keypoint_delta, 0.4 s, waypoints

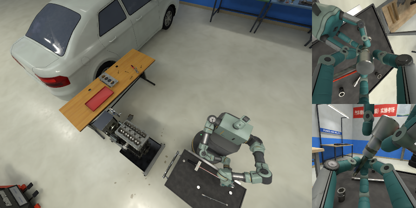R 565 1530 -59, -26 -25 -93, -89 43 13, 3, tips 0 -16 145, 3 4 145, -6 4 146. L 540 1473 -43, 39 87 -29, 71 -48 -51, 38, tips 0 29 146, 23 -13 146, -22 -13 145. Base. Camera 2515, -7 87 49, 100 9 0

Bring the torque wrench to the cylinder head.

R500499500535484495467516504t500530479i466478462m536478461 L504509499503497497497501502t500500500i501500501m496498501 B500500500
